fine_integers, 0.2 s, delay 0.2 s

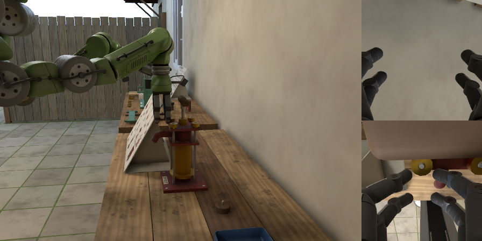R 540 24 230, 0 0 -100, -14 -99 0, 26, tips 19 -19 146, 18 22 147, -18 20 146, -18 -21 146. L 578 215 369, 89 18 -41, -20 98 0, 102, tips 19 59 146, 18 -59 147, -18 -59 147, -18 58 147. Base. Camera 323 -950 482, 27 93 -25, 96 -28 0
53976,2428,22988,31339,-2147,49,2575,1864,-1950,14635,1842,2225,14696,-1842,2045,14632,-1842,-2062,14626,57767,21541,36904,-2045,19862,1308,10213,1877,5903,14623,1842,-5910,14689,-1842,-5891,14666,-1842,5847,14670,0,0,0

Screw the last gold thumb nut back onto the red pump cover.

56558,1303,23142,31327,-2175,31,2463,1844,-1989,14664,1842,2006,14636,-1842,2043,14615,-1842,-2069,14621,57424,21738,37009,-2051,19843,1306,10254,1882,5918,14620,1842,-5942,14683,-1842,-5923,14661,-1842,5880,14665,-91,34,21
